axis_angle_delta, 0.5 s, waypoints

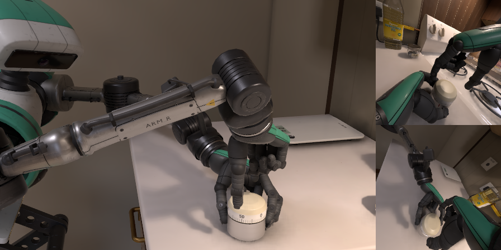R 525 -421 85, 0 0 -100, 60 80 0, 50, tips 15 3 124, 15 91 125, 6 44 74, -10 40 66, -22 39 59. L 530 -412 23, -24 -80 -55, -95 31 -4, 55, tips 15 -13 125, 24 -83 125, 7 -82 125, -10 -43 56, -22 -42 51. Camera 323 -949 393, 19 92 -34, 98 -20 0

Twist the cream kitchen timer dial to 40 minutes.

right position: -0.1 0.0 -2.8; rotation: 0.01 0.03 1.00 4.7; gripper: 5.0; thumb: 0.0 0.0 0.0; index: 0.0 0.0 0.0; middle: 0.0 0.0 0.0; little: 0.1 0.1 0.0
left position: 0.0 0.0 0.0; rotation: -0.85 -0.40 -0.34 0.1; gripper: 4.0; thumb: 0.4 -4.6 -1.5; index: -0.2 2.3 -0.5; middle: -0.1 2.3 -0.6; ring: 0.0 0.1 0.0; little: 0.1 0.1 0.0
